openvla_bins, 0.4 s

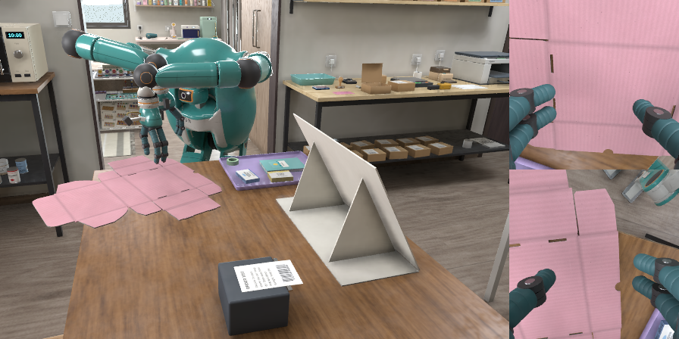R -304 -123 1392, 4 90 43, 80 -29 52, 72, tips 0 -45 145, 12 44 146, -12 44 146. L -310 -47 1235, 0 94 35, -63 -28 73, 72, tips 0 45 145, 12 -44 146, -12 -44 146. Base. Camera 545, 2 -93 -38

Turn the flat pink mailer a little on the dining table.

123 135 115 111 113 143 147 128 128 128 128 128 128 128 128 128 128 128 128 128 128 128 147 128 128 128 128 128 128 128 128 128 128 128 128
